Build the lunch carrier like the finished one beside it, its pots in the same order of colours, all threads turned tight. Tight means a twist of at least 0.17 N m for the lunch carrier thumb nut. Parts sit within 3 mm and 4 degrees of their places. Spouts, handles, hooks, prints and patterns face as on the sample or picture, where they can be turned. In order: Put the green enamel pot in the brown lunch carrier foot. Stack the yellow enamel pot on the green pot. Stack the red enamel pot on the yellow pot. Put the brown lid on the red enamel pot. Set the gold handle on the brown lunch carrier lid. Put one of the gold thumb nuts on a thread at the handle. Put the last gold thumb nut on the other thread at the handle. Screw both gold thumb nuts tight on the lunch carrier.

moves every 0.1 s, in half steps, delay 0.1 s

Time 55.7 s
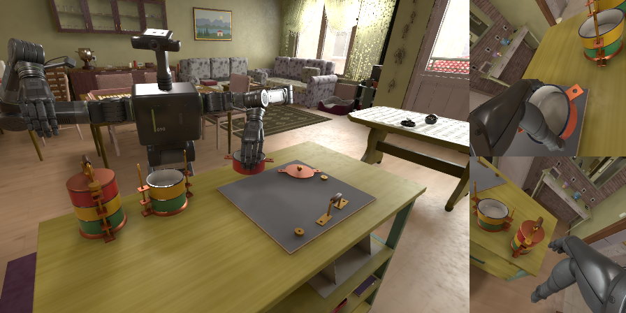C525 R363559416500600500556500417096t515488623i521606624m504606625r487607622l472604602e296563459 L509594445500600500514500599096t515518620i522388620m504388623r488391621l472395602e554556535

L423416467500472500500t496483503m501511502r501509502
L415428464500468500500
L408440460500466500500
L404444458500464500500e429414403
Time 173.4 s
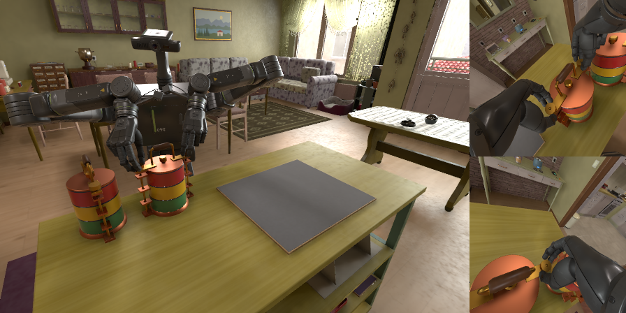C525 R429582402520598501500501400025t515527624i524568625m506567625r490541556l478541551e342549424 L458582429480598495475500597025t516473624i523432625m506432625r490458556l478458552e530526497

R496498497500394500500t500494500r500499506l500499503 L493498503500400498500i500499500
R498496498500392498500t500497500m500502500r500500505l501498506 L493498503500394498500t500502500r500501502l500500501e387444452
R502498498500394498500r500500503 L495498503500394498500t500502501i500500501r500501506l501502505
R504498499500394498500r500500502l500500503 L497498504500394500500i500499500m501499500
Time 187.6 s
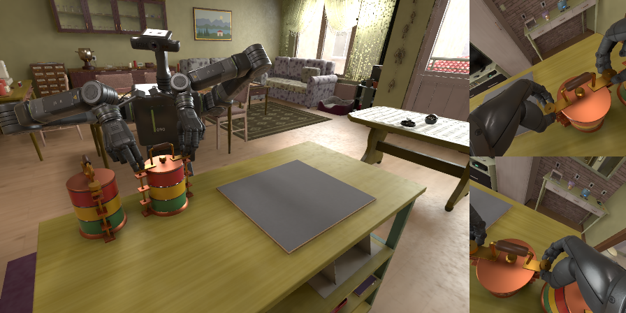C525 R428582403519598509543500410017t514531624i524563625m506563624r490543556l478542551e331555427 L457582429483598488444500583017t516469623i525437625m506437624r490458556l478458551e519518492

R499500504500550500500 L502500502500562502500e552542524
R498500502500524500500t510536483 L497500504500530502500
L495500503t499466484r500499500
hold
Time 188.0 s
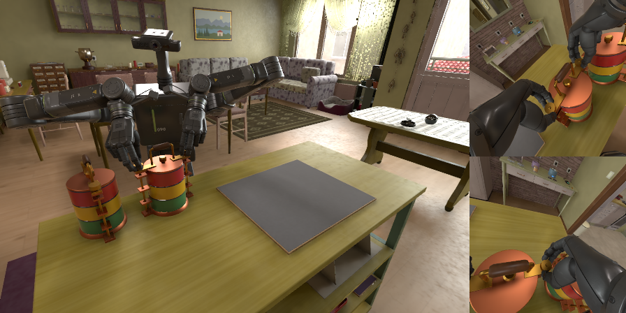C525 R428582403521598501508499400017t511531623i524563625m506564624r490543556l478542551e337551425 L457583429480598497486500599017t518468623i525436625m506437624r490458556l478458551e531526497

hold
R498498502502498502500t506520494i498490497m499491497 L500498502502498500500t498482494i498510497m500508497
R500496502t499500500i500499500m500499500 L500496500502496500500t501500500i500501500m500501500r500501500
R500496500500494500500t500499500i500501500m500501500 L500496500500494500500t500501500i500499500m500499500
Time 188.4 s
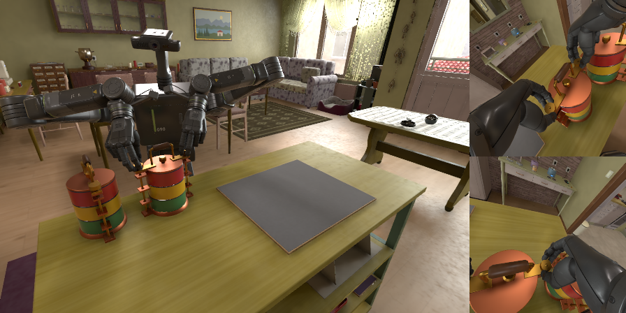C525 R428582403521598502508500400017t512531624i524563625m506564624r490543556l478542551e338551425 L457583429479598497487500599017t518469623i525436625m506437624r490457556l478458551e531527497

R500498500500488500500t500499500i500502500m500501500 L500496502500488500500t500501500i500498500m500498500
R498498502500462500500t501499500i500502500m500502500 L499498504500468500500i500498500m500498500
R500498500500436500500t501498500i500503500m500503500 L499498504500446500500t499501500i500497500m500497500
R498498498500416500500t502493500i500506500m500507500r500498504l501498502 L497498504500430500500t498506500i499494500m500494500r500500503l500501503e434452473
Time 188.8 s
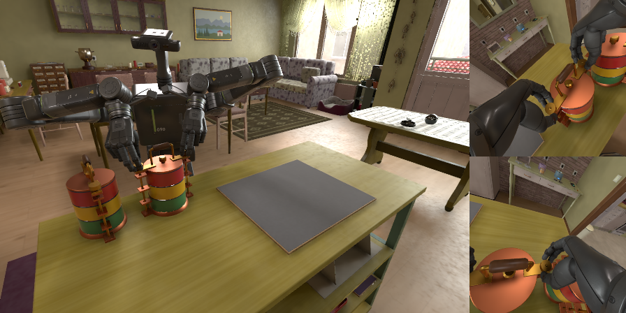C525 R428582403520598505521500402023t511528624i524565625m506566625r490543556l478542551e335552426 L458582429479598495476500597023t518472624i525433625m506435625r490458556l478458551e529525496

R500498498500406498500t502494500r500499503l500499502 L495498503500420500500t498507500i499495500r500501503
R502496498500402498500i500503500m500503500r500498507l501498505e487528502 L497496504500416498500t498505500i499498500r500501507l501502506
R502496498500400498500t502499500m500499500r500500504l500499504 L497498504500414498500t499501500l500501503
R504496499498400500500r500500504 L498498502500414500500t499500500l500500503e409474463
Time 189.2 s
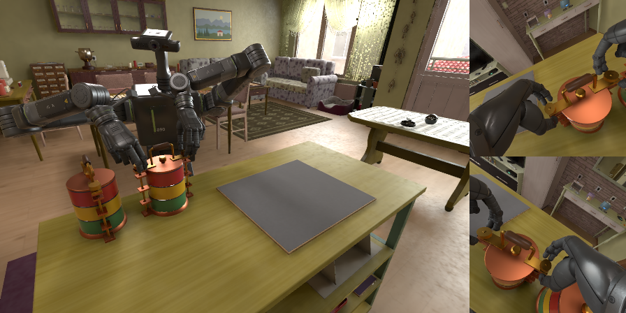C525 R428582403513598516575501434035t514522624i524571625m506573625r490542560l478540554e330559427 L457582429485598485429500571034t516478624i524428625m506429625r490459560l478460555e514515490

R506498499498402500500r500500502l500500502 L498498502500418500500r500500502l500500502
R506498501498416500500r500500502 L499496504500430500500r500500502
R504498503500434498500r500500502l501500502 L499498504500446500500r500500502
R503498505500460500500 L499498504500468500500l501500501
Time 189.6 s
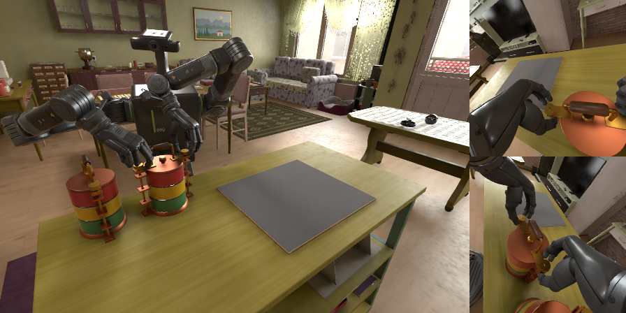C525 R428582402501598521600500494034t515522624i524571625m506571625r490541564l478540557e339563422 L457582429496598480402500521034t515478624i524429625m506429625r490460565l478460558e498512483

R501496504r500499501 L500498502500488500500
Rl500500501 L502498502l500501501
Rr500499501 Ll500501501
hold
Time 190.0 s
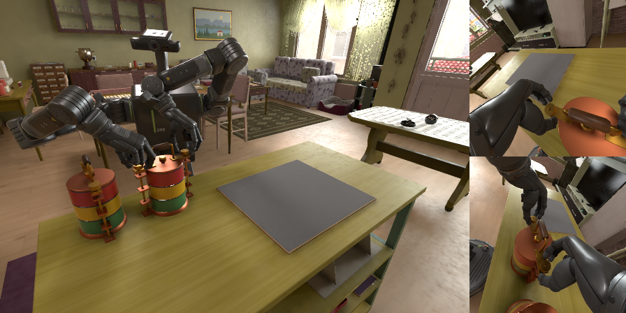C525 R428582402498598521599500511034t515522624i524571625m506571625r490541565l479539559e343564421 L457582429499598479400500507034t515478624i524429625m506429625r490459566l479460559e494512482

Rt500505500i500495500m500496500 L502498502500502500500t500495500i500505500m501504500
Rt500510500i500490500m500490500 L502498502500504500500t500490500i500511500m501510500
Rt500505500i499498500m500499500 L502498502500506500500t500489500m500511500
Rt502517496i498492498m500493498r500500498l501500498 L502498502500508500500t501491498i499504499m500504499r500500499l500500499
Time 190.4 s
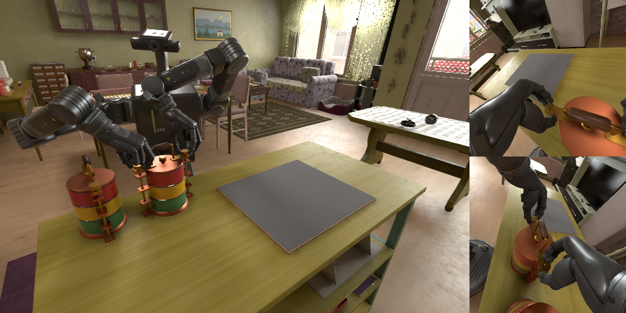C525 R428582402498598521599500511022t515528624i524565626m506565625r490540566l478539559e343564421 L457582429498598480400500509022t515472624i524435626m507435625r490459566l479461560e495512482

R500500502t503528489i498487495m499488494r500500497 L502500502500508500500t502476491i498510496m499508496r500500497l501500498
R502504502t504533485i498483493m499485493l501500497 L502502502500508500500t505462482i497517493m499515492l501500497
R502506502t504533484i498482493m499485493r500500497 L504502503500522500500t505462481i497519492m499516491r500500497e517498509
R504506503t505535483i497481493m500484493r500500497l501500498 L506504503500550502500t505461481i496521492m499519491r500500497l501500497
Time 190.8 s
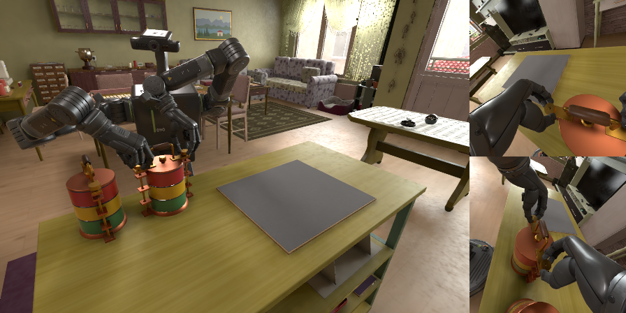C525 R427582402498598521599500511018t515532623i524564624m505565624r490540563l479539557e343564421 L457582429497598480401500515018t515469624i525436625m506436624r490460563l479461557e496512482

R504506503r500500497l500500498 L506502501500572502500r500500497
Rr500500497l500500498 L506502501500580500500m500517493r500500497l500499498e580516531
Rl500500498 L506502499500582500500t500461480m501514494r500500497l500500498
R502506502r500501497l500501498 L504502499500582500500
